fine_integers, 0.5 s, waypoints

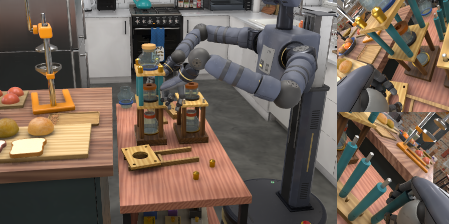R 618 -149 95, 24 8 -97, 91 34 25, 13, tips 15 34 124, 24 63 125, 6 61 125, -10 40 61, -21 40 55. L 610 320 202, 0 0 -100, -76 65 0, 7, tips 15 -31 124, 16 -62 125, 7 -43 74, -10 -40 66, -22 -39 60. Base. Camera 865 1621 699, -17 -92 -36, -98 18 0
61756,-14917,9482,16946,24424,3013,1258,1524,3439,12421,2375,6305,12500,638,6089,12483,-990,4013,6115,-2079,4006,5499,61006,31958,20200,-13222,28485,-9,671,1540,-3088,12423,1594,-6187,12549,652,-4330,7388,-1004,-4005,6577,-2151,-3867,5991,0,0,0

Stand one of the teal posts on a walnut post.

63002,-12191,18557,16925,24423,3023,0,1650,4530,12064,2297,5837,12362,636,5485,12281,-986,4098,5719,-2124,4077,5212,60973,31964,20234,-13218,28481,-16,691,1551,-3114,12421,1579,-6105,12546,568,-4341,7385,-1007,-4013,6584,-2128,-3861,5994,2,0,0
